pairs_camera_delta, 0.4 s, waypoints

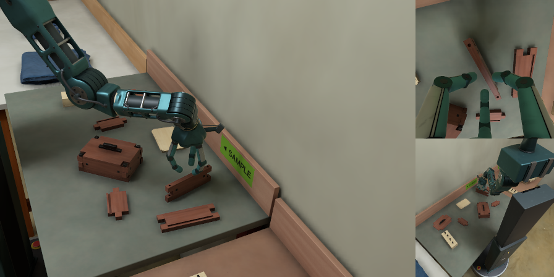R -56 83 1240, -3 85 52, -25 50 -83, 35, tips 0 -26 152, 22 13 152, -22 13 152. Base. Camera 860, 7 -82 -56

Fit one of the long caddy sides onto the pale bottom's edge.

position x=-3 y=+31 z=+22 rotation rx=+2.4 ry=+2.1 rz=+4.0 grip=+1 thumb thumb_x=+0 thumb_y=+0 thumb_z=+0 index index_x=+1 index_y=+1 index_z=+0 middle middle_x=+0 middle_y=+0 middle_z=+0 | base forward=+0 left=+0 turn_left=+0.0
